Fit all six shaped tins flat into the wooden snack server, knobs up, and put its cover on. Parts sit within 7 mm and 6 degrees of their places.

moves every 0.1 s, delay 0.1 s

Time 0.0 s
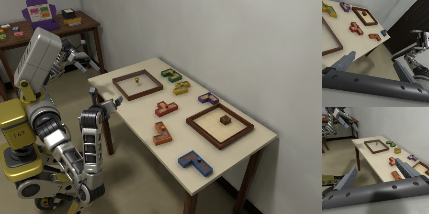C538 R439657461507538592593464508110e429704386 L402665545573547451467462414110e325694600

hold
R500498500 L500498500
R500492500e500492500 L500492500e500492500
R500484500e500484501 L500484500e499484500
R500478500e500478500 L500478500e500478500
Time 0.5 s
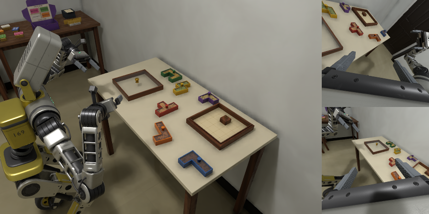C538 R439655461507538592593464508110e429702386 L402662545573547451467462414110e326693600

R500474500e501473498 L500474500e503475501
R500476500e501475498 L500476500e503477500
R500480500e500480500 L500479500e501480500
R500480500e500480500 L500480500e500480500
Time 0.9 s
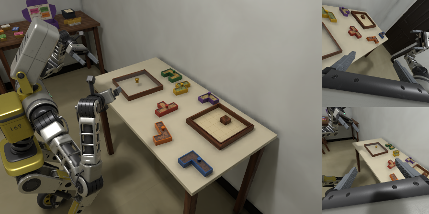C538 R439644461507538592593464508110e429692386 L402652545573547451467462414110e326683600

R500480500e500481500 L500481500e499480500
R500481500e500481500 L500481500e499481500
R500482500e500482500 L500481500e500481500
R500482500e500482500 L500482500e500482500
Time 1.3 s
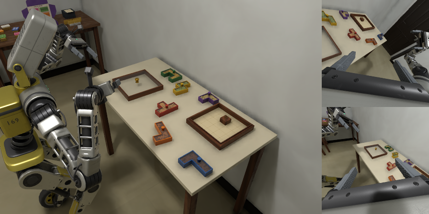C538 R439636461507538592593464508110e429683386 L402643545573547451467462414110e326674600

R500485500e499486502 L500485500e498485499
R500492500e498493503 L500492500e496490499
R500498500
hold
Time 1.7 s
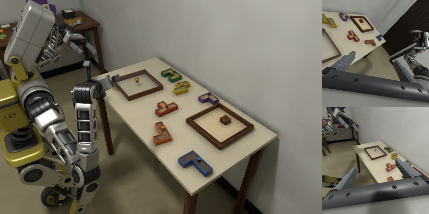C538 R439631461507538592593464508110e428677386 L402638545573547451467462414110e326668600

hold
hold
L500499500
B500500498
B500500492
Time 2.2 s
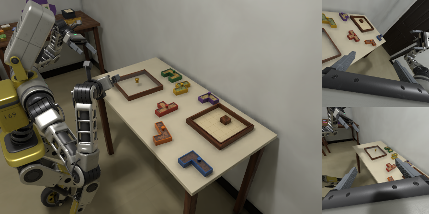C538 R439631461507538592593464508110e428677386 L402638545573547451467462414110e325668600

B500500484
B500500476
B500500469
R500500499 B500500461
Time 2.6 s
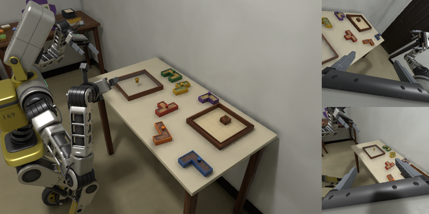C538 R438631456512538592593464503110e424677382 L406638541570547447462462416110e331668600

B500500454
L500500499 B500500448
B500500442
B500500436
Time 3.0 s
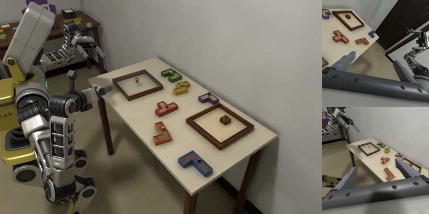C538 R434631442525538589593464489110e411678372 L415638531562547438450462422110e348668600

B500500431
B500500427
L501500500 B500500424
B500500421
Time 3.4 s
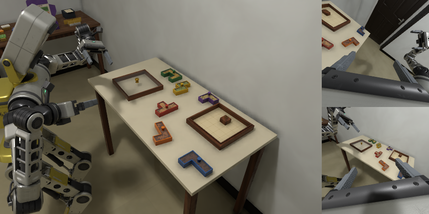C538 R425631422543538582588464470110e388678359 L425638513547547426435462434110e373668596

R499500499 B500500418
B500500417
B500500417
B500500417
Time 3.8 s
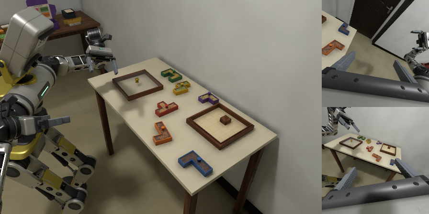C538 R409631402562538569578464449110e359678351 L432638491528547416421462452110e402668583

B500500418
B500500420
B500500423
B500500426
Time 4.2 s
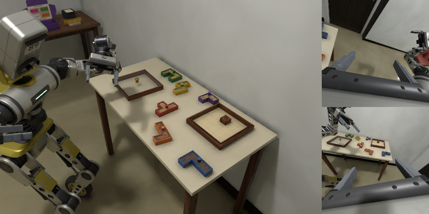C538 R389631387577538551563464431110e327678350 L433638467506547412411462473110e427668564

B500500430
R501500500 B500500434
B500500439
B500500445
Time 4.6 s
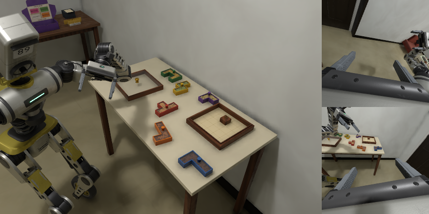C538 R370631379586538534548464420110e301678355 L429638448488547413408462492110e444668543

B500500452
B500500459
R501500501 L500500501 B500500466
B500500473
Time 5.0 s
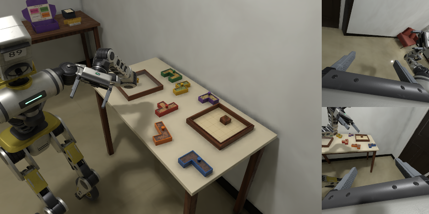C538 R356631375590538522536464414110e283678362 L425638435476547415408462505110e453668527

B500500480
B500500489
R501500500 B501500497
B506500506
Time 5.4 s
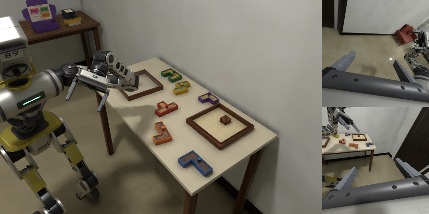C538 R351631375591538517531464412110e276678366 L422638431471547417408462510110e456668520

B515500515
L501500500 B525501525
L502500500 B535501534
B543501543
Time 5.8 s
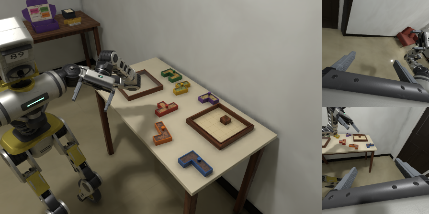C538 R363631371590538522536464414110e285677360 L431638431476547415407462505110e459668521

B550502550
L501501500 B556503556
R502500501 B561504561
B565504565
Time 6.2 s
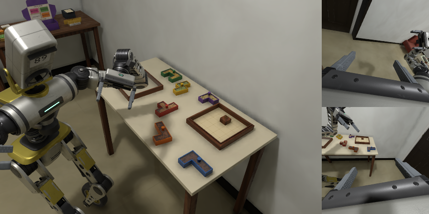C538 R397631363585538536549464421110e320677340 L455638433490547412408462490110e467668526

R501500500 B567504568
B568504569
B568505569
B567505567
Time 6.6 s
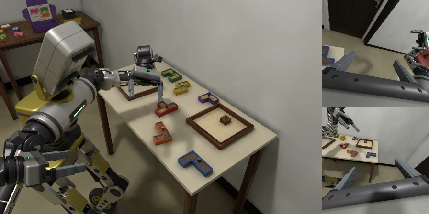C538 R444631360576538553565464433110e371677323 L485638441508547412412462472110e478668534

B564504565
B560503560
B554503555
B548502548
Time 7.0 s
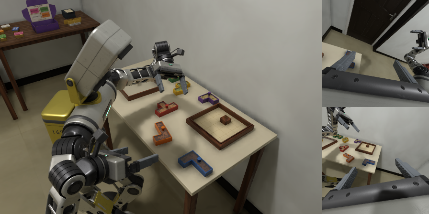C538 R486631367565538566576464446110e424677316 L512638454524547415419462455110e487668545

B540501541
B532501532
R498499499 B523501523
B513500513
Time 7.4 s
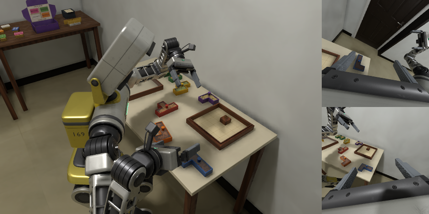C538 R511631375556538573582464455110e458677317 L526638465534547419425462446110e492668552

L499499499
R498500499
hold
hold
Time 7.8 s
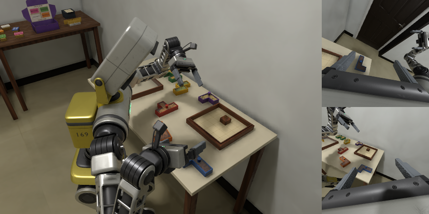C538 R513630376556538574582464457110e464677318 L528638466535547419425462445110e493668554

hold
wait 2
Re508503503
Re517505506
Re517506506
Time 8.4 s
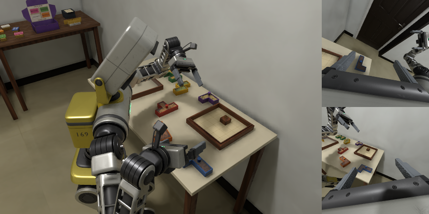C538 R513631376556538574582464457110e465678319 L528638466535547419425462445110e493668554

Re516505506
R500500500500500500460e519504508
R499505509498498502460e514501505 L500500508
R497512520495495503460 L499500519
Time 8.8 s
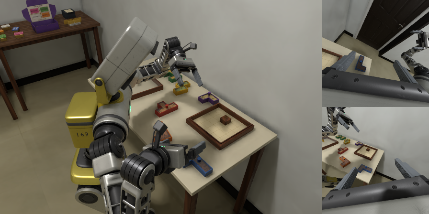C538 R514631376555538574583464457093e473680322 L528638466535547419425462445110e493668554

R494519533491492505467 L499500532
R493524542488489507500 L499500541
R494525543489489507500e501476492 L498500543
R494523540490490506500e503473492 L498500540
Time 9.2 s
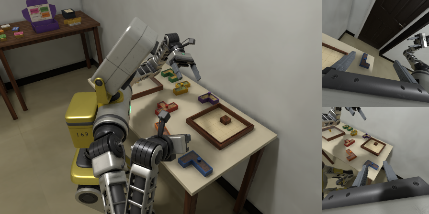C538 R511640391542553574590466473044e474675320 L527638481535547419425462445110e483669560

R494521536491490506500e503468492 L499500536
R494520533491491506500e518476500 L499500531
R495519531492492505500e539492515 L499501526
R495519533491491505500e552498525 L500501523e492504502
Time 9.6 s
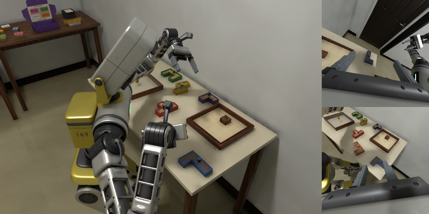C538 R508649406526566570596472490044e477664318 L526638496535547419425462445110e473670564

R494522539490490507500 L500500519
R493525544488489508500 L500500514
R493527546487488508500 L500500508
R492527546487487508500
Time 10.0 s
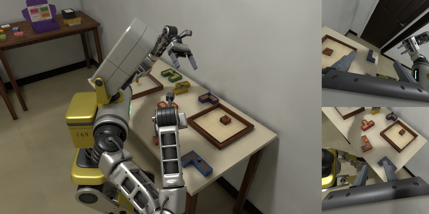C538 R506659424508579561598482510044e501662332 L526638503535547419425462445110e470671565

R492527545488488508500
R493526545489489507500
R494526545491491506500
R495527546494494504500
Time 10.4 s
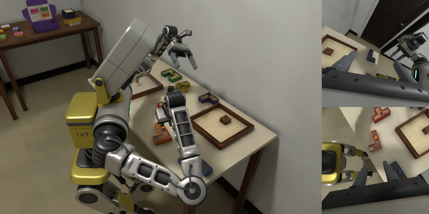C538 R502671444490589545596496529044e519661357 L526638503535548419425462445110e470671565

R496529547
R496530547
R497531546
R497533544
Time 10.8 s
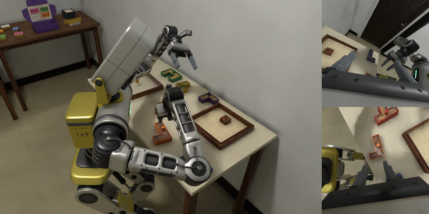C538 R500683464486590541595500533044e524664376 L526638503535548419425462445110e470671565

R497537541
R498539537501500501500
R499538529
R499534519
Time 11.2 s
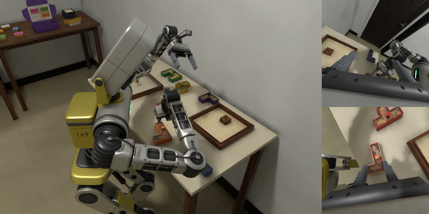C538 R499699481486590540594500533044e523671390 L526638503535548419425462445110e470671565

R500526510
R500517504
R501508501
hold
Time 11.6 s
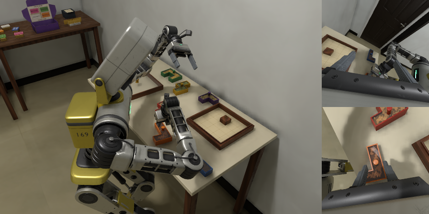C538 R498709484485590541594500533044e521677393 L526638503535547419425462445110e470671565

R500500500
R500500500
R500503501
R500510503
R499516505
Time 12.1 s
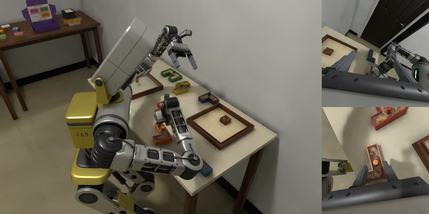C538 R499710485485590541595500533044e520677393 L526638503535547419425462445110e470671565

R498518506
R497516506
R498512505
R499508504
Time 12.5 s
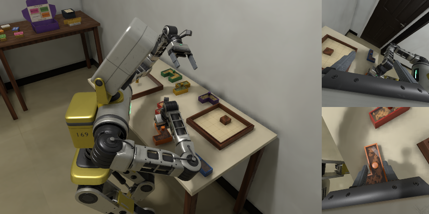C538 R498717487485590541595500533044e519681394 L526638503535547419425462445110e470671565

R499504502
hold
R500500500
R500500500500500500460
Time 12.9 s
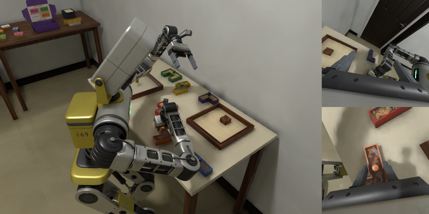C538 R497719488485590541595500533044e518682395 L526638503535547419425462445110e470671565

R500500500500500500460
R500500500500500500467
hold
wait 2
R500488500
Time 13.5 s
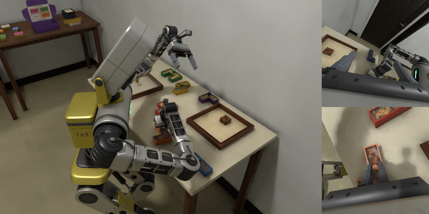C538 R497719488485590541595500533018e518682395 L526638503535547419425462445110e470671565

R502475500500501500500
R511465499500505500500e505487502 L500500500
R524461497500511500500e506484500
R538468496500517500500e507483494
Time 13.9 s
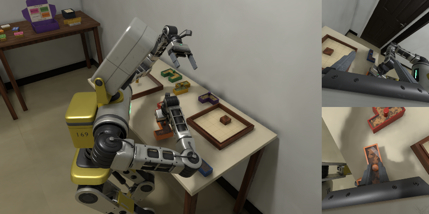C538 R501708488488590542596500527018e520678396 L526638503535547419425462445110e470671565

R548480495500522500500
R554490494500525500500
R556496493500526500500
R556499492500526499500
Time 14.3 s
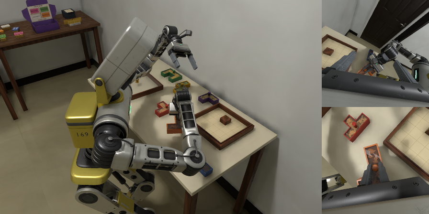C538 R522700485502590544600501494018e522672393 L526638503535547419425462445110e470671565

R555500492500526499500
R555499493500526500500
R556499492500525500500
R555500492500525499500
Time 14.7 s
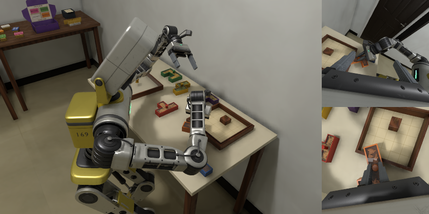C538 R546700482518590539590501456018e523669392 L526638503535547419425462445110e470671565

R554501492500526499500
R552503492500525499500
R549505492500523500500
R540510493500519500500
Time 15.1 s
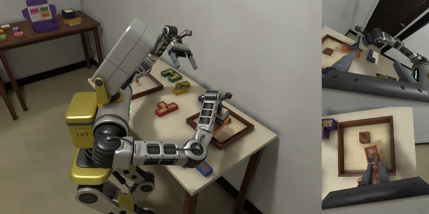C538 R570701479532590530567500426018e524666396 L526638503535547419425462445110e470671565

R529513495500514499500
R515515498500507499500
R505514500
R500508500
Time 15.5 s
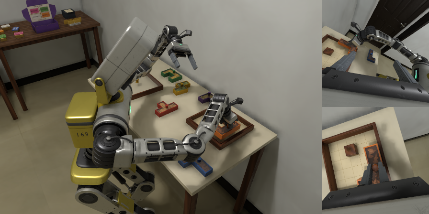C538 R580707477537590524554500416018e523665402 L526638503535547419425462445110e470671565

R499502500500500500500
hold
R500500500
hold
R500500500
R499501500
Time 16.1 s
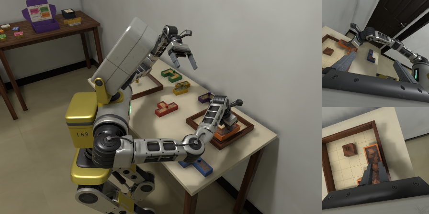C538 R580708477537590524554500416018e522666403 L526638503535547419425462445110e470671565

R499503500
R500505500
R500506499
R500506500
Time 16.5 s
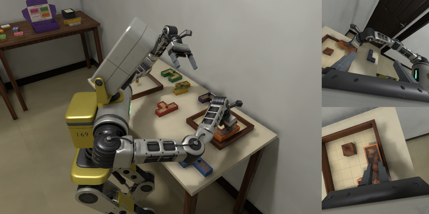C538 R580710477537590524554500416018e522666402 L526638503535547419425462445110e470671565

R500505500
R500505500
R500505500
R500505500
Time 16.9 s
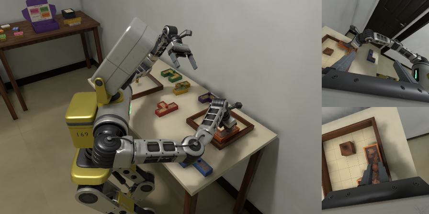C538 R580712477537590524554500416018e522668402 L526638503535547419425462445110e470671565

R499505500
R499505500
R500505500
R500506500
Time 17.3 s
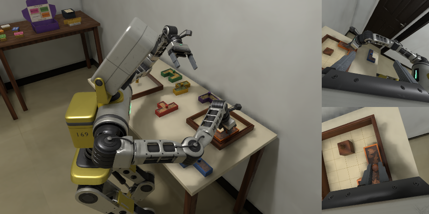C538 R580715477537590524554500416018e522669402 L526638503535547419425462445110e470671565

R500506500
R500505500
hold
hold
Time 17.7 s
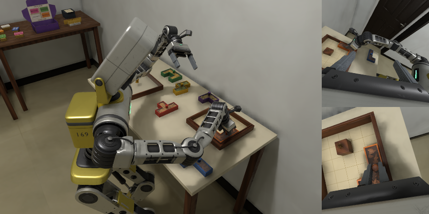C538 R580717477537590524554500416018e521670403 L526638503535547419425462445110e470671565

R500500500
hold
R500500500500500500515
hold
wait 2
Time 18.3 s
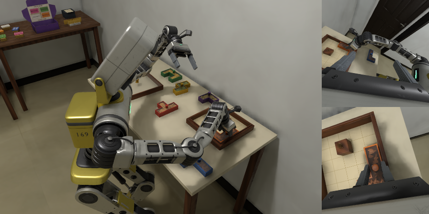C538 R580717477537590524554500416033e521670403 L526638503535547419425462445110e470671565

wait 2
R500489500 L501505508501495502460
R500476499 L503511517502489504460
R498463495500501500500 L503517527504483507460
R496457487500502500500e506486487 L504522534505478509474
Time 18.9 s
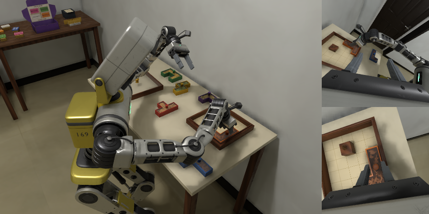C538 R580710477537590524554500416033e522668402 L527641508542551425433461437069e466672566

R493462474500505500500 L504524537505476509500
R490471462500507501500 L504524538505476510500
R488483454500508501500 L504524538505475510500
R486492451500509501500 L503524539506475510500
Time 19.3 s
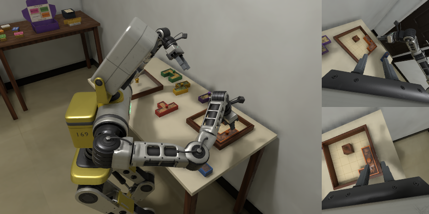C538 R577695464539590521547501412033e525663392 L529651525557562446466458416044e457675567

R486499449500510501500 L503524539506476510500
R486501449500510501500 L502524539505476510500
R486501448500510501500 L502524539505476509500
R485501448499510501500 L501524539505475510500e488498502
